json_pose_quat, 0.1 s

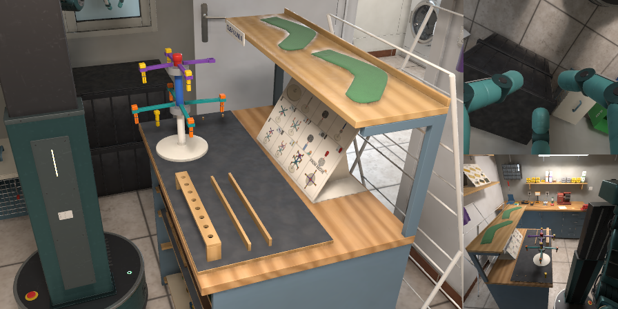R 518 -317 353, 0 0 -100, 4 100 0, 40, tips 0 -28 152, 24 14 152, -25 14 152. Base. Camera -1609 -92 834, 81 -29 -51, -34 -94 1
{"arm": {"position": [0.518, -0.317, 0.353], "rotation": [0.002, 0.019, 1.000, 0.000], "gripper": 0.040, "thumb": [0.000, -0.028, 0.152], "index": [0.024, 0.014, 0.152], "middle": [-0.025, 0.014, 0.152]}, "base": [0.000, 0.000, 0.000]}

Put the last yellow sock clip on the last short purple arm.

{"arm": {"position": [0.471, -0.328, 0.323], "rotation": [-0.002, 0.072, 0.997, 0.001]}}
